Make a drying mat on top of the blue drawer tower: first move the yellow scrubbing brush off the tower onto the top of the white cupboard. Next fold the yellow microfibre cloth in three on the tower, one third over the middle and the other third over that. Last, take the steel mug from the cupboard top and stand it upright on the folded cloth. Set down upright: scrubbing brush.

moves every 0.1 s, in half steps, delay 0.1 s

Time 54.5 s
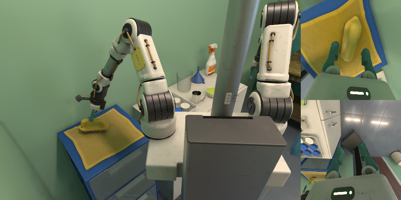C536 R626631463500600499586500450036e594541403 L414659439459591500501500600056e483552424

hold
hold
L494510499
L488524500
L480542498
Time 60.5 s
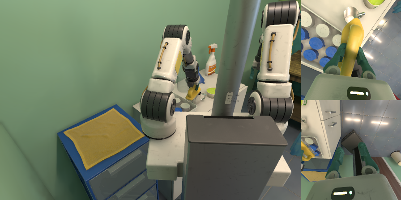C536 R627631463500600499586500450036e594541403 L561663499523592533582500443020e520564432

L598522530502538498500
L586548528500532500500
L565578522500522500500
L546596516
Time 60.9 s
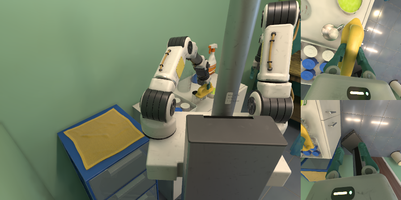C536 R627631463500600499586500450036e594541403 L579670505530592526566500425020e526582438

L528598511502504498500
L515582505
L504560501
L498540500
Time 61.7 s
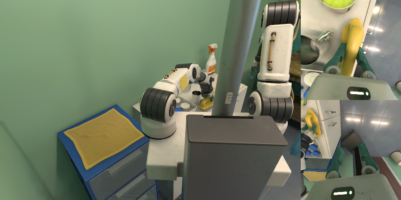C536 R627631463500600499586500450036e594541403 L585693507531591526563500422020e530604439

hold
hold
L498498498500500500500
hold
hold
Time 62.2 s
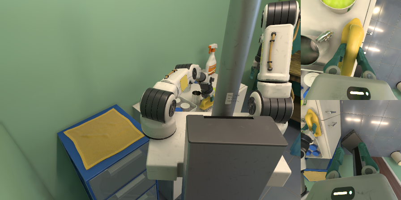C536 R627632463500600499586500450036e594541403 L586693507531591526563501422020e530605439

hold
L496498497
L496498497500500500516
hold
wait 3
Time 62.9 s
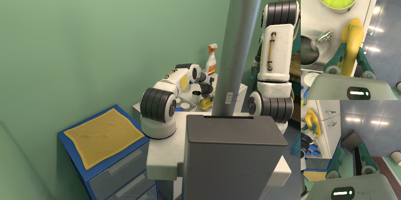C536 R627631463500600499586500450036e594541403 L585693507531591526563501422032e531604439

hold
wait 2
L496494497
L493486495
L488470490
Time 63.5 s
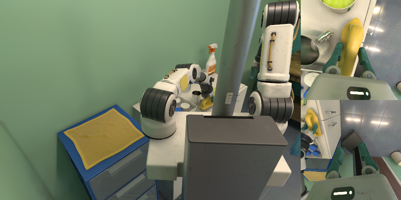C536 R627631463500600499586500450036e594541403 L585692507531592526563501422036e530603439

L482442485
L480418484
L480404486498498500500
L470410486496494499500
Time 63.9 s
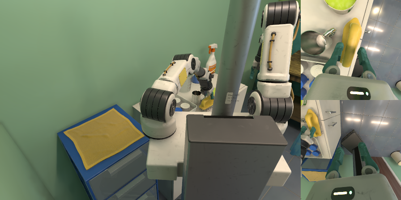C536 R627631463500600499586500450036e594541403 L583683505531591526563501423036e528591439

L443432480496488499500
L414456470496482501500
L395480465494478501500
L385494461492476501500
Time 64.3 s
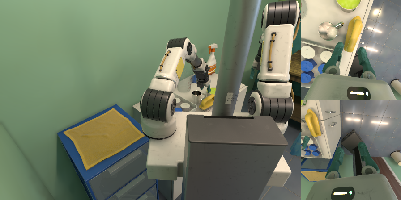C536 R627632463500600499586500450036e594541403 L570669501529592527570499429036e519570436

L383500461492476501500
R494498499 L383500461494476501500
R482500499502498498500 L383500461494476501500
R463502502502494498500 L383500461494476501500
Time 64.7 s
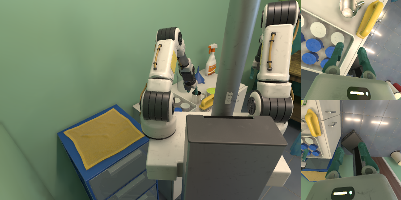C536 R626631463500600499586500450036e593541403 L548669494524593528581496441036e509560433

R434504504502488500500 L383500461492476501500
R409506508500482500500 L383500461492476501500
R391510509500478500500 L383502461492476501500
R382512509502478500500 L383502461493476503500
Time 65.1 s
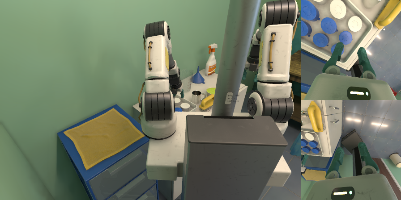C536 R613633465501600500591500458036e589540401 L525669486520594527589494455036e497555430

R378512511502478500500 L383500461493476503500
R381512509502478500500 L385500461494476501500
R381512507502476502500 L385500459494476501500
R381512505502476502500 L388500458494476501500
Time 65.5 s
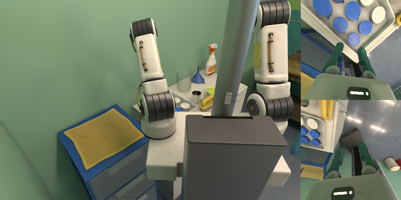C536 R589636467501600501596500472036e583540401 L502669479515595526595493471036e485552425

R379514505502476502500 L388498454494474501500
R380516501502476500500 L391500450492474501500
R381518497502476500500 L394500443492474501500
R381518493502476500500 L397500439494474501500
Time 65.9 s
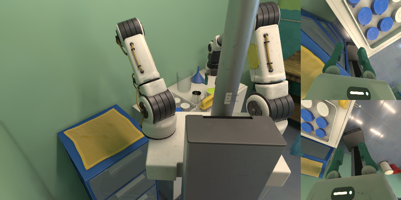C536 R565639468500600502599500489036e576542404 L480669470510597524599492488036e474550418

R384520489502476502500 L402498434494474501500
R385520484502476502500 L405500428493474503500
R386522478504476503500 L411500421493474503500
R389524474504476503500 L417498416494474501500
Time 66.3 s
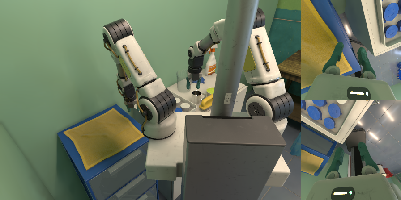C536 R541643466499600503600500505036e568546407 L461670457506598521600493506036e466549410

R390526468502474502500 L423498409492474501500
R391530462502474500500 L428498404492474501500
R394532455502476500500 L434500401493474503500
R398534447502476500500 L439500396494476501500
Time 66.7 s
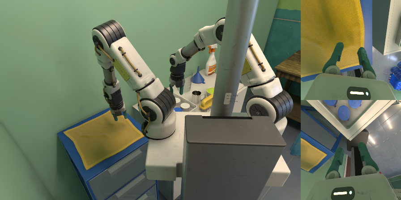C536 R519649460499600504597500523036e558552408 L445670439502599517597494524036e461547400

R405534440502476502500 L448500393494476501500
R408536435502476502500 L453498390494476501500
R411538429502476502500 L455498388493476503500
R413538428504476501500 L457498389492476501500
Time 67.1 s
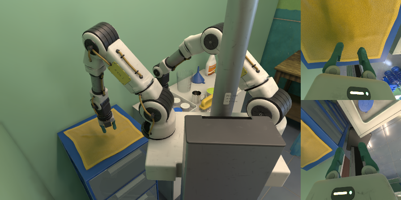C536 R499656448498600504592500538036e548558406 L434670418499599514592496540036e458546389

R415538428502478500500 L457498389492476501500
R415540428502478502500 L457500389494476501500
R416544426502478502500 L459506389494476501500
R425548430502478502500 L463516402494480501500
